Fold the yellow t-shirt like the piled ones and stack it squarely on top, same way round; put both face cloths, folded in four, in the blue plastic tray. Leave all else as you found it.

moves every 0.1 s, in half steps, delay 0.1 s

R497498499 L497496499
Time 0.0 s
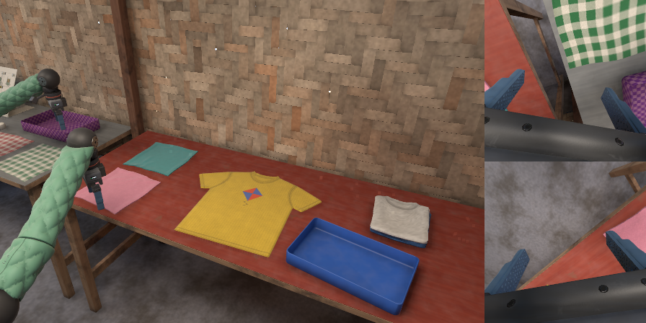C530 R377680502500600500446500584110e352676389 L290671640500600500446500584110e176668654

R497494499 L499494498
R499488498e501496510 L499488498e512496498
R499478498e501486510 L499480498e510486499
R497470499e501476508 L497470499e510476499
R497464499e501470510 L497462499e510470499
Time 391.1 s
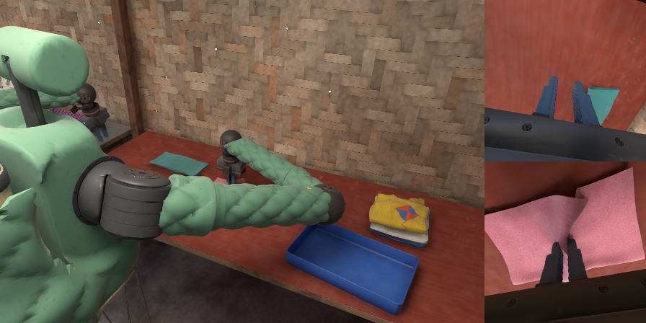C530 R490710566500600500587500451009e559655459 L350673607511598518548479585022e230614542

R499448498
R501452497498500501500
R501460497
R499470498
R499482498
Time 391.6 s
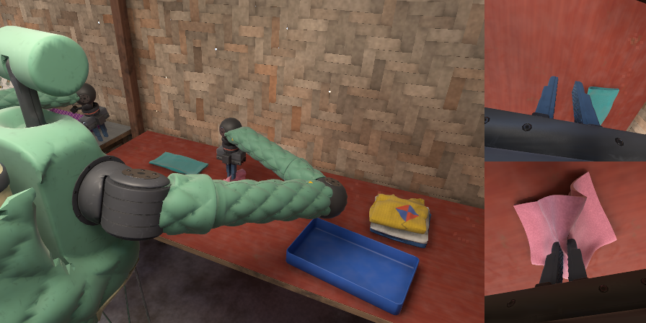C530 R490698566500600500587500451009e560650461 L350673607511598518548479585022e230614542

hold
hold
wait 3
R503498497
hold
hold
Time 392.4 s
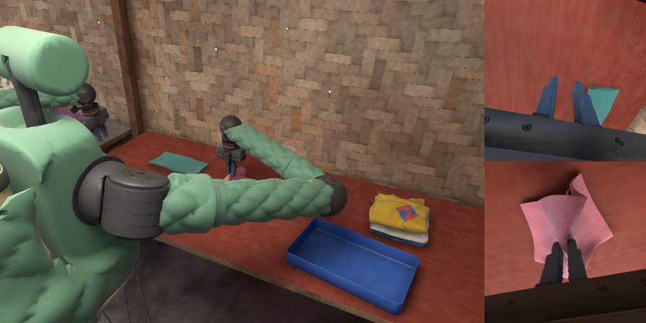C530 R490696566500600499587500451009e560649461 L350673607511598518548479585022e230614542

hold
hold
R499484496
R501470496
R501458497
R501452497
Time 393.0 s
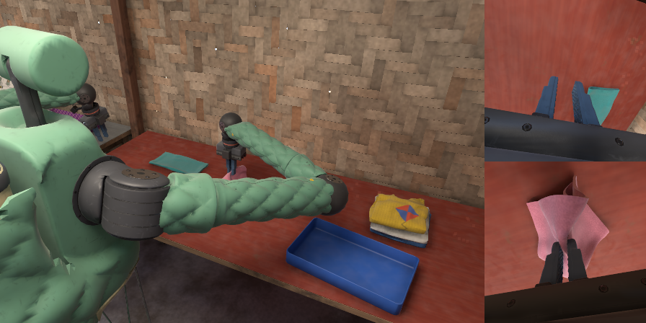C530 R490692566500600500587500451009e560648461 L350673607511598518548479585022e230614542

R501448497
R503448497
R506452492
R508454487
R514454478
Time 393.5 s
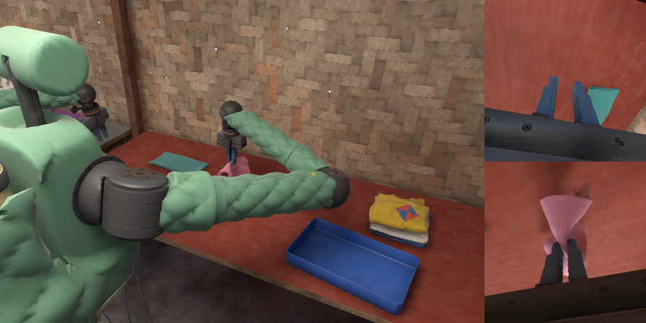C530 R491680565500600500587500451009e561643462 L350673607511598518548479585022e230614542

R515460471
R515468471
R510478480
R504488488
R502494495
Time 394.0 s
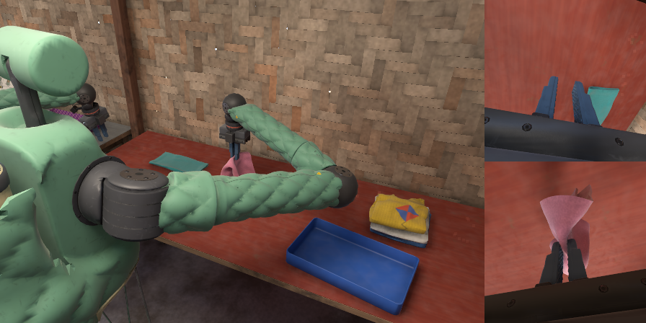C530 R494672560500600500587500451009e564639458 L350673607511598518548479585022e230614542

hold
R501496497502500499500
hold
hold
hold
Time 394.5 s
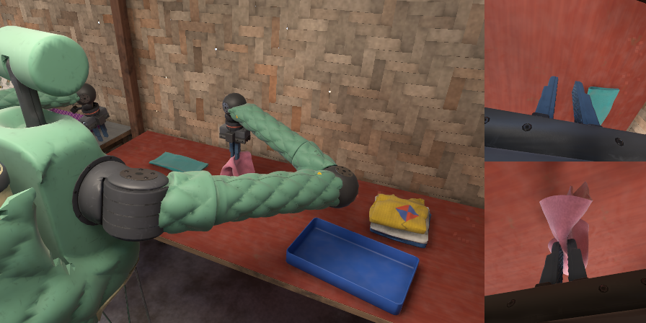C530 R494672559500600500587500451009e565639457 L350673607511598518548479585022e230614542

hold
hold
hold
hold
hold
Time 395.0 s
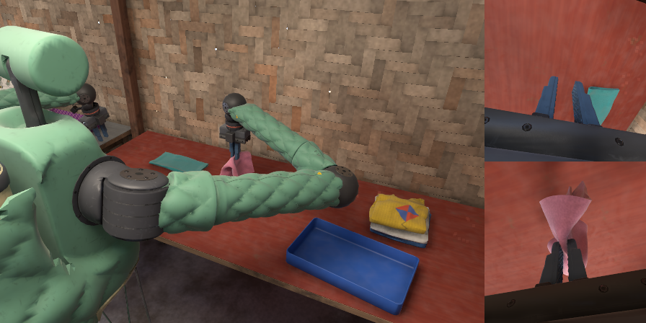C530 R494672559500600500587500451009e565639457 L350673607511598518548479585022e230614542

hold
hold
hold
hold
hold
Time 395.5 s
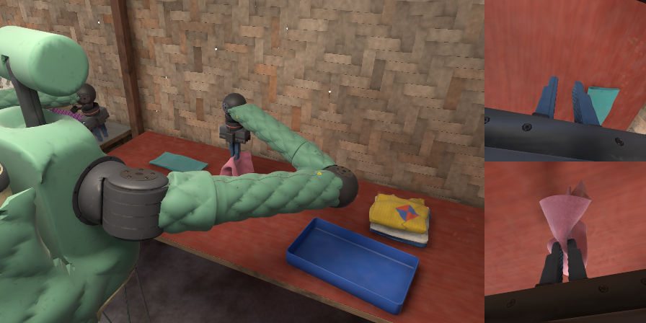C530 R494672559500600500587500451009e565639457 L350673607511598518548479585022e230614542

hold
hold
hold
hold
hold
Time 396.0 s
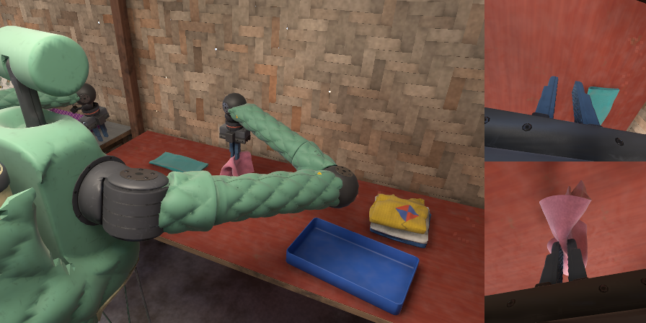C530 R494672559500600500587500451009e565639457 L350673607511598518548479585022e230614542

hold
R516494484
R534488469
R554482454500502500500
R565480444500504500500
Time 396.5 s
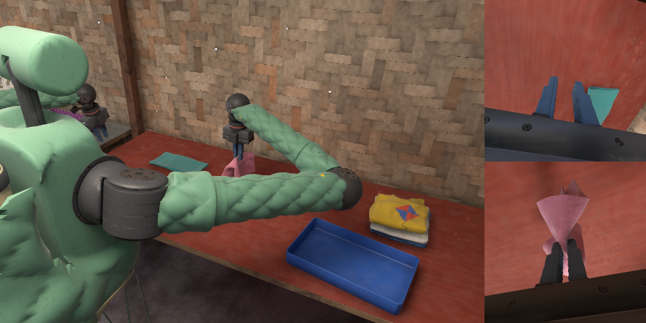C530 R498671556500600500587500451009e567638453 L350673607511598518548479585022e230614542

R570480440
R571480437500504500500e527482425
R569482438e523484426
R570484440498502501500e521486425
R569490438498502501500e517486426
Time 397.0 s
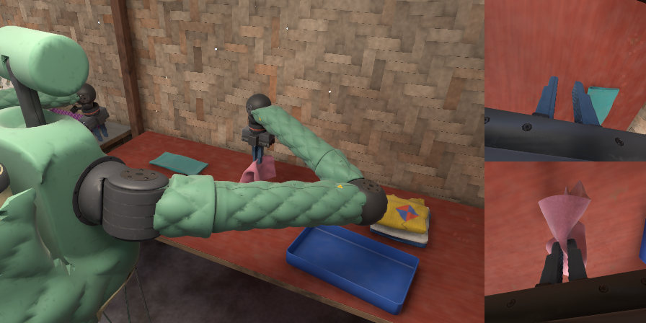C530 R516666540500600501586500448009e574634432 L350673607511598518548479585022e230614541

R569490438500504500500
R569494438500504500500
R569496438500504500500
R569498436500504500500
R569496436500504500500
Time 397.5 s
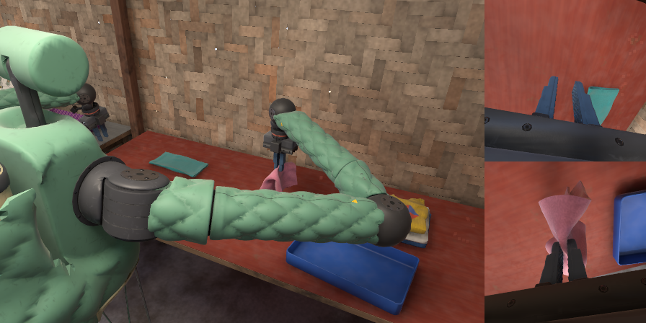C530 R535665524500600500584500446009e578630409 L350673607511598518548479585022e230614542

R569496436500506500500
R569496436
R569498436500504500500
R571498435500504500500
R571498435500506500500
